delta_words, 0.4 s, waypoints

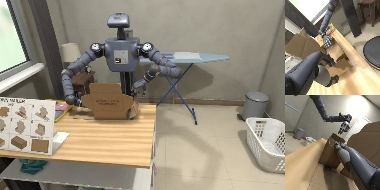R -344 732 1152, 55 83 7, 83 -54 -12, 28, tips 49 106 74, 26 143 97, 4 153 102, -17 145 98, -39 122 87. L -43 594 1119, -3 100 0, 100 3 -7, 37, tips 15 -21 124, 24 -73 125, 7 -73 125, -10 -40 66, -22 -39 59. Base. Camera 745, -2 47 88, 100 3 0

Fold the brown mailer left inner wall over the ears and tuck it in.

R left 1 down 12 away 3 tipaway 0 open 2t502498502i500500500m500500500r500500500l500500499 L right 50 down 6 near 5 tipaway 1 tipleft 17 open 1t500500500i500500500m500500500r500500500l500500499 B500500500
